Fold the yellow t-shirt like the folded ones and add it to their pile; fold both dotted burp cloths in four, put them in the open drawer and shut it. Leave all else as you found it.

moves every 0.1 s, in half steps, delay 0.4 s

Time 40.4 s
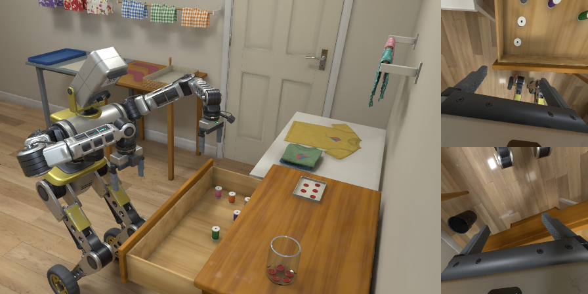C528 R428689535500600500558500582110e369646495 L501680596500600500442500418110e474635662

hold
B500500502
B501500507
B501500514
B502500521
L500500502 B502500527
B503500534
B504500541
R502500502 B505500547
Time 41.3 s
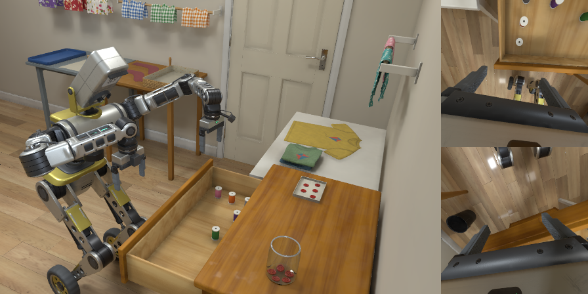C528 R430689537500600500555500583110e374646495 L501680599500600500445500417110e473635666

B505500553
L500500502 B505501558
B505501563
B506500568
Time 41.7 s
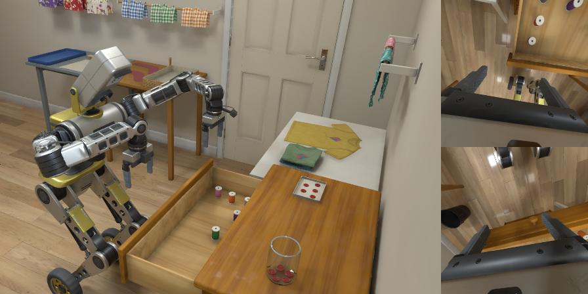C528 R439689543500600500546500589110e389646496 L503680613500600500454500411110e468635677

B506500572
B507500576
B507501579
B507501582
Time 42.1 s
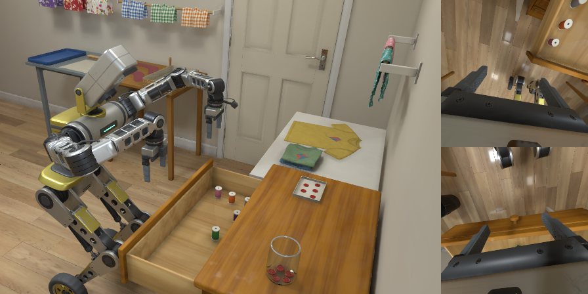C528 R453689557500600500530500595110e413646502 L504680637500600500470500405110e456635694

L498500500 B507501584
B508500585
B508500586
B508501586
